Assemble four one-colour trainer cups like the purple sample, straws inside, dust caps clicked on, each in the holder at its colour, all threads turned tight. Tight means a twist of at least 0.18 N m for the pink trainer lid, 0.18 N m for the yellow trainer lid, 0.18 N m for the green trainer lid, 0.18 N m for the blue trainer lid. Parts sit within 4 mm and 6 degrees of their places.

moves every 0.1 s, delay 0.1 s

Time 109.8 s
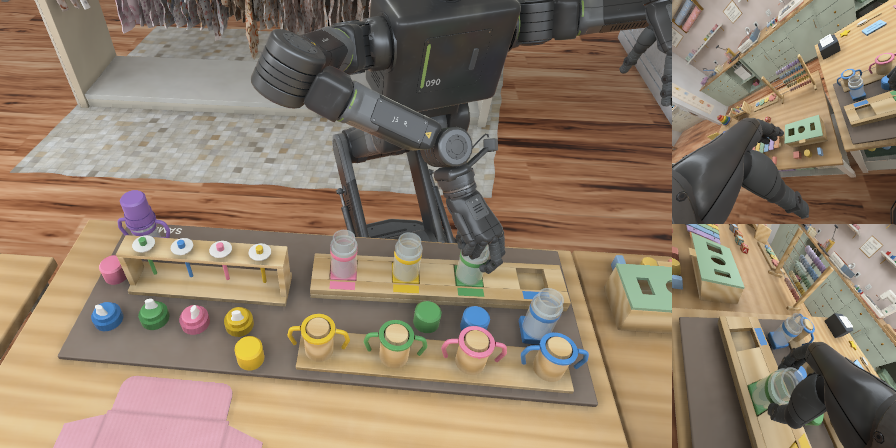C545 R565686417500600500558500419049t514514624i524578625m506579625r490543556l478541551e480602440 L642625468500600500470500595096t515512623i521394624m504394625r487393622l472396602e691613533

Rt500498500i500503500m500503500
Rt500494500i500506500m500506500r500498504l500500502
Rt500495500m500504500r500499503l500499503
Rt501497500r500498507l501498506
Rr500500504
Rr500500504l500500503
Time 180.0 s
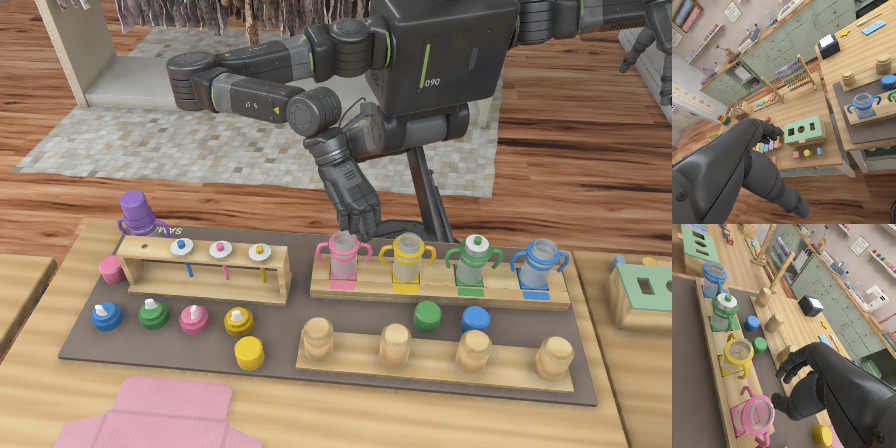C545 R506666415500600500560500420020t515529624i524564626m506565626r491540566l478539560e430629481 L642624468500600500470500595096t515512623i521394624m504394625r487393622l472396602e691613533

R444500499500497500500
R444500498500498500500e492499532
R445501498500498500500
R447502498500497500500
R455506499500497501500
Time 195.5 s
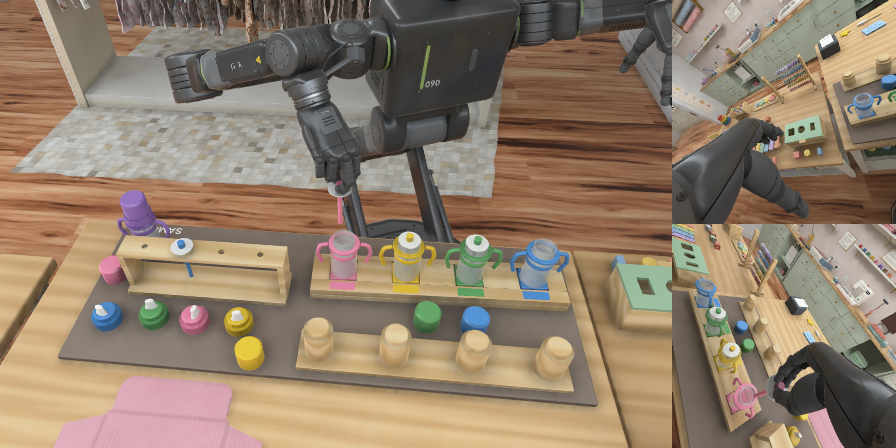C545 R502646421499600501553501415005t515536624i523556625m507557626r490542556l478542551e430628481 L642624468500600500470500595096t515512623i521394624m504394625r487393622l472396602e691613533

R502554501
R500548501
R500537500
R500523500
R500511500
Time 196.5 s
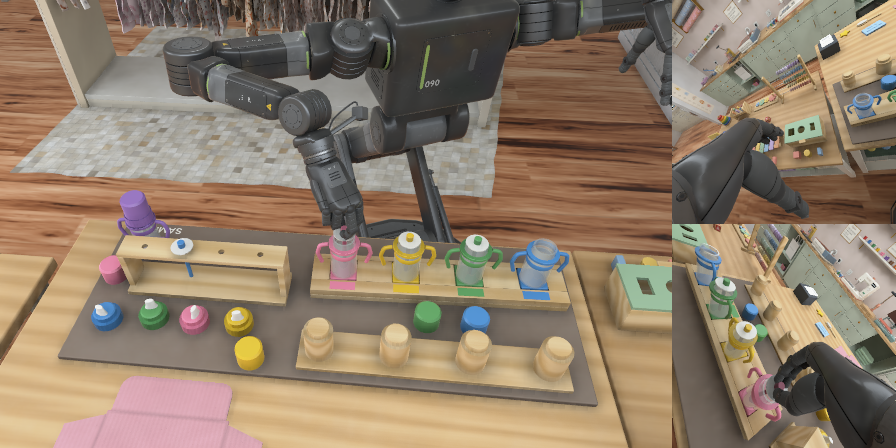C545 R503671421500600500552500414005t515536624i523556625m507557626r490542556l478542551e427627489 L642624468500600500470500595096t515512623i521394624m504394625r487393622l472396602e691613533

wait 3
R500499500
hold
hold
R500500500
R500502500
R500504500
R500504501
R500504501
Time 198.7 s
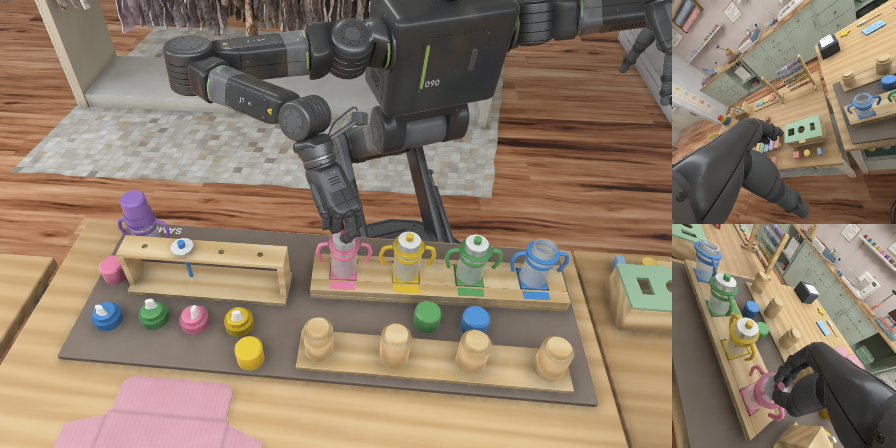C545 R503674421500600500552500414010t515534624i524558626m507559626r490543556l478542551e427626489 L642624468500600500470500595096t515512623i521394624m504394625r487393622l472396602e691613533

Rt500496500i500505500m500505500r500499504l500499503
Rt500498500
Rt500498500r500497504l501498506
Rr500499505l500499503
R500496500r500499505l500500503
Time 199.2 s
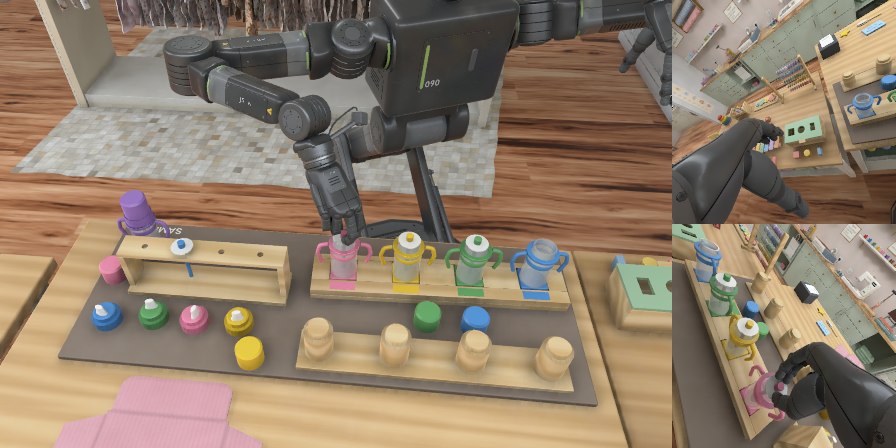C545 R503674421500600500552500414018t515530624i524563626m507564626r490540561l478540556e427626489 L642624468500600500470500595096t515512623i521394624m504394625r487393622l472396602e691613533

R500489500r500500504l500500502
R492485500t500499500i500501499m499501499
R479485499r500500501
R465488498i500501500r500500501l501500501
R454493498
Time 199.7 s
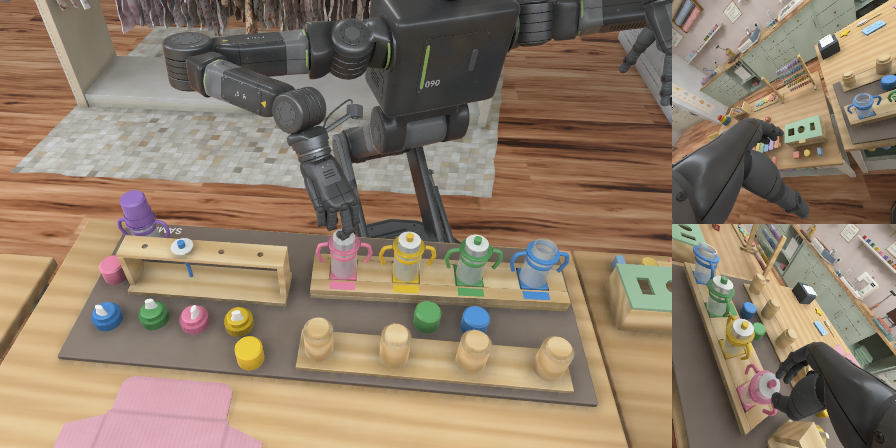C545 R499670421500600500552500414020t515529624i524564625m506565625r490540565l478540558e426625492 L642624468500600500470500595096t515512623i521394624m504394625r487393622l472396602e691613533

R447497498
R445498497l500499501
R445498497e499494527
R446498497
R445498497
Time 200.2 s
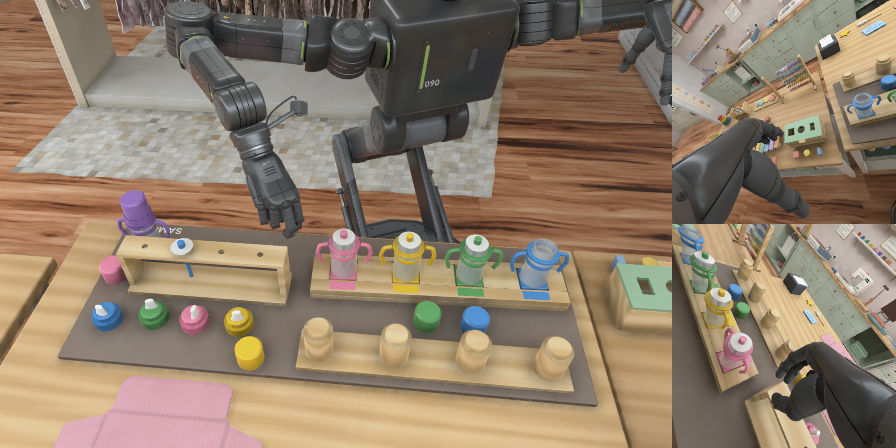C545 R470668420500600500552500414020t515529624i524565625m506565625r490540566l478539560e424617511 L642624468500600500470500595096t515512623i521394624m504394625r487393622l472396602e691614533

R446498497
R447499498
R447499498
R447499497
R448500497
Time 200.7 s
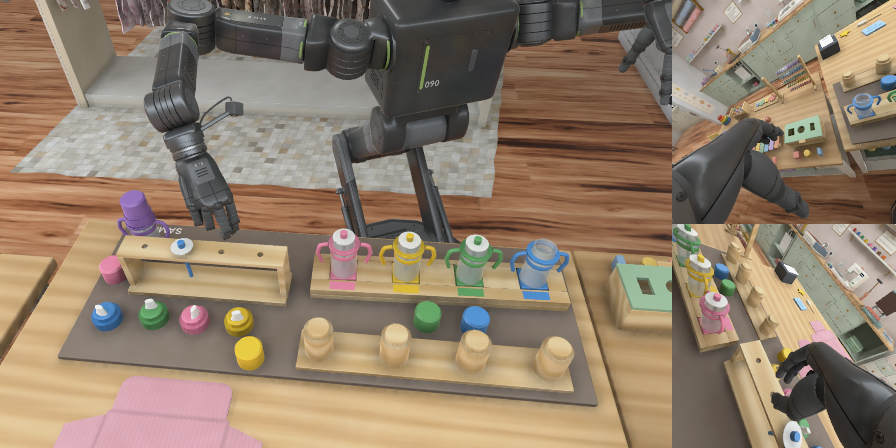C545 R445667419501600500552500414020t515529624i524565625m506565625r490540566l478539560e424618514 L642624468500600500470500595096t515512623i521394624m504394625r487393622l472396602e691613533

R458504497
R472509498
R487510499
R496506500
hold
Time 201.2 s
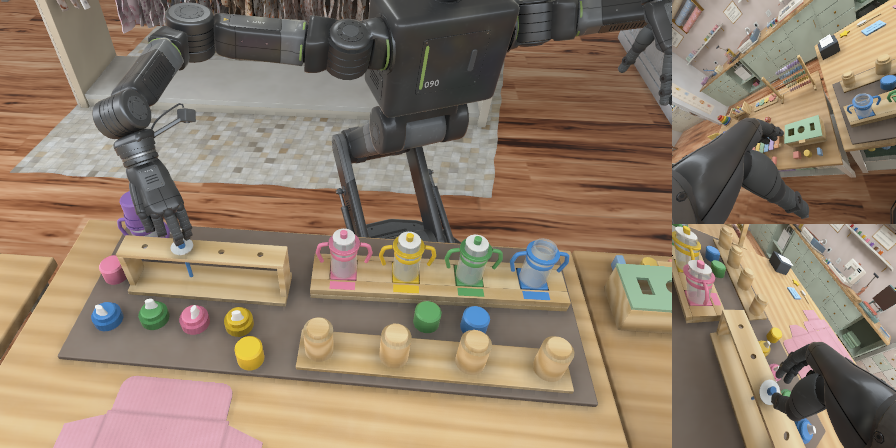C545 R426671417500600500552500415020t515529624i524565625m506565625r490540566l478539560e424620512 L642624468500600500470500595096t515512623i521394624m504394625r487393622l472396602e691614533

hold
hold
R501506500
R500512500
R500514500
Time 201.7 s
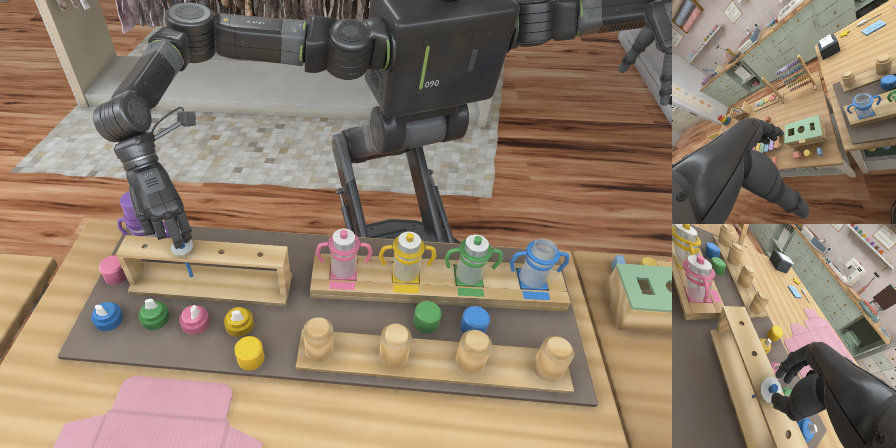C545 R426674418500600500552500414020t515529624i524565625m506565625r490540566l478539560e424620512 L642624468500600500470500595096t515512623i521394624m504394625r487393622l472396602e691613533

R501511500t500502500i500497500m500498500
R502506500t500504500i500495500m500496500
R502503500t500504500i500495500
Rt500504500i500495500m500496500
Rt500504500i500495500m500496500
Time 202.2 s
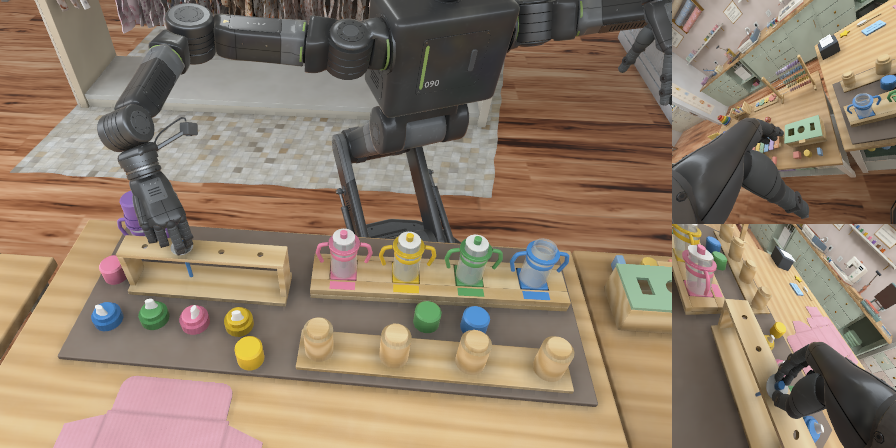C545 R426677418500600500552500414012t515533624i524559626m506561625r490540566l478539560e424621512 L642624468500600500470500595096t515512623i521394624m504394625r487393622l472396602e691613533

Rt500504500i500494500m500496500
Rt500499500i500499499m500496500
Ri500500499m500496500
R500497499t500503499i499497499m501500500
R501491500t500508498i499495499m500500499r500500499l501500499
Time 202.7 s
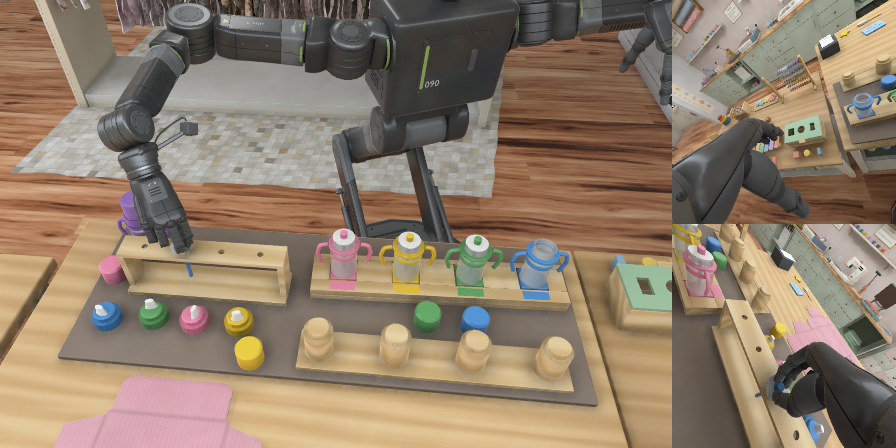C545 R426677418500600500552500414008t515533624i524557625m506556625r490540566l478539560e424621512 L642624468500600500470500595096t515512623i521394624m504394625r487393622l472396602e691613533

R501481500t501511497i499494499m500499498r500500497l501500497
R501469500m500497499
R501457500t502508498m500496499r500500497l501500497
R501449500r500500497l501501497
R503445499r500500497
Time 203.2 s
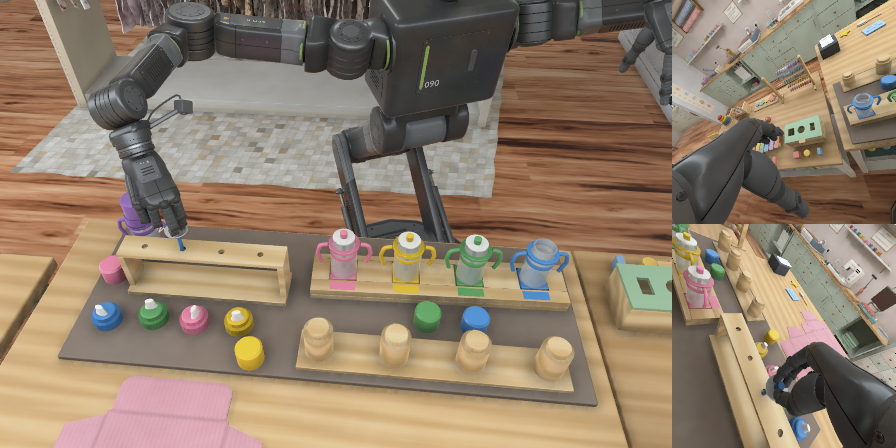C545 R426663418500600500552500414006t515535624i524555626m506557625r490540563l479539556e424620512 L642624468500600500470500595096t515512623i521394624m504394625r487393622l472396602e691614533

R508443499
R518447499t502509497i498494498r500501497l500500498
R530453499t502511497m500496498l500500498e500503486
R542463499t502512496i498493497r500501497e500504488
R550474499t502510497l500501499e501500489
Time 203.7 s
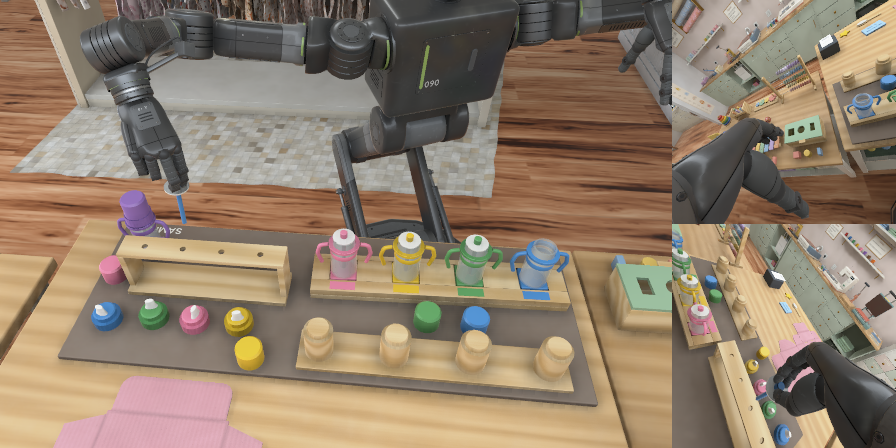C545 R434637417500600500552500414005t515536624i524555626m507557625r490541558l479540553e424619507 L642624468500600500470500595096t515512623i521394624m504394625r487393622l472396602e691613533

R554486499t502511497r500501498l500501499e501500490
R557493499
R558496499m499496498r499501499l500501499
R559499499t502510497i499494498r499501499
R558500499t502511497i499493498r499502499
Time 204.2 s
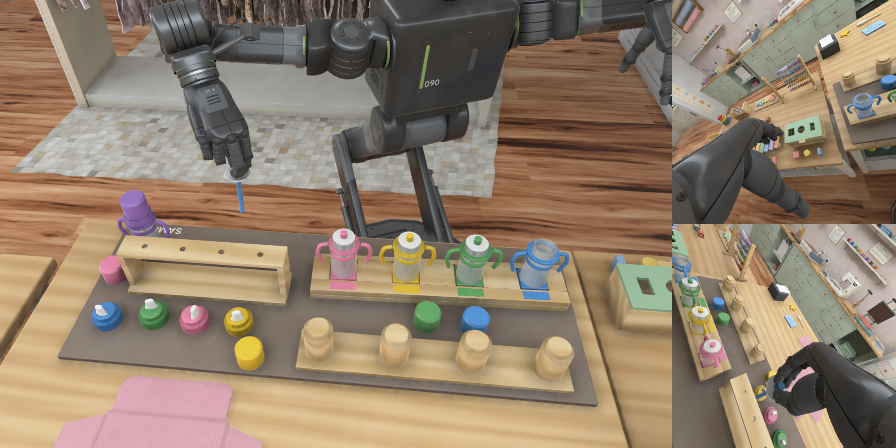C545 R465632417500600500552500414005t515536624i524555625m506557625r490542556l478541551e425620499 L642624468500600500470500595096t515512623i521394624m504394625r487393622l472396602e691613533

R558500499
R558499498r500501500
R558499498
R558499499
R558500499e531518444
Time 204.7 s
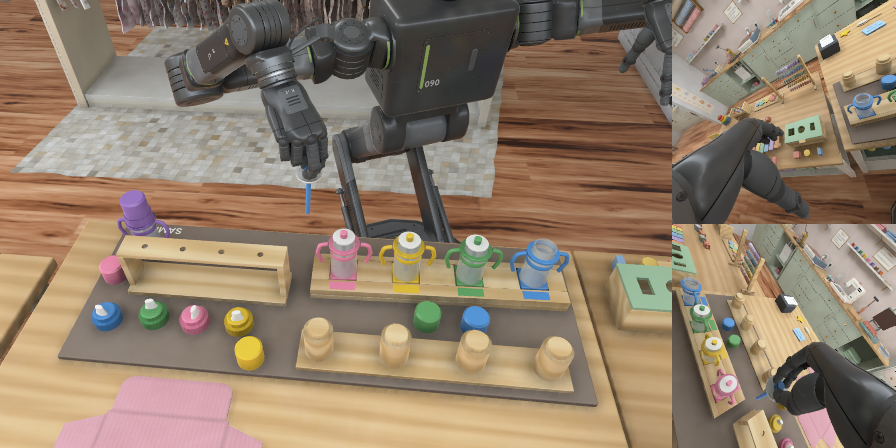C545 R491632417500600500552500414005t515536624i525555626m506556625r490543556l478542551e430629480 L642624468500600500470500595096t515512623i521394624m504394625r487393622l472396602e691613533

R558499499500499500500
R557499500
R558500500t503507498i498494498m500498499
R559500500e538495462
R558499500e536484469
